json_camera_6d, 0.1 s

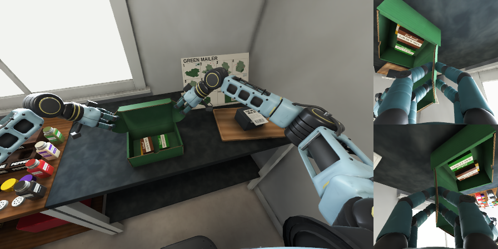R -32 -74 647, -61 38 70, -35 66 -67, 0, tips 18 -5 129, 19 7 130, -19 7 131, -19 -6 130. L -301 -15 593, 40 17 90, -80 -41 43, 0, tips 19 4 130, 19 -8 130, -19 -8 131, -19 5 130. Base. Head -15 47. Camera 611, 0 -68 -73
{"right": {"position": [-0.032, -0.074, 0.647], "rotation": [0.713, 0.648, 0.267, -0.350, 0.659, -0.666], "gripper": 0.000, "thumb": [0.018, -0.005, 0.129], "index": [0.019, 0.007, 0.130], "middle": [-0.019, 0.007, 0.131], "ring": [-0.019, -0.006, 0.130]}, "left": {"position": [-0.301, -0.015, 0.593], "rotation": [-0.442, 0.896, 0.031, -0.801, -0.411, 0.435], "gripper": 0.000, "thumb": [0.019, 0.004, 0.130], "index": [0.019, -0.008, 0.130], "middle": [-0.019, -0.008, 0.131], "ring": [-0.019, 0.005, 0.130]}, "base": [0.000, 0.000, 0.000], "head": [-0.261, 0.820]}

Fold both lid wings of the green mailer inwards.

{"right": {"position": [-0.040, -0.065, 0.639], "rotation": [0.561, 0.815, 0.148, -0.541, 0.496, -0.680], "gripper": 0.000, "thumb": [0.018, 0.014, 0.117], "index": [0.019, -0.027, 0.106], "middle": [-0.019, -0.029, 0.104], "ring": [-0.019, 0.029, 0.103]}, "left": {"position": [-0.288, -0.010, 0.589], "rotation": [-0.202, 0.979, -0.005, -0.902, -0.184, 0.391], "gripper": 0.000, "thumb": [0.018, -0.018, 0.116], "index": [0.019, 0.026, 0.105], "middle": [-0.019, 0.027, 0.105], "ring": [-0.019, -0.027, 0.106]}, "base": [0.000, 0.000, 0.000], "head": [-0.260, 0.820]}
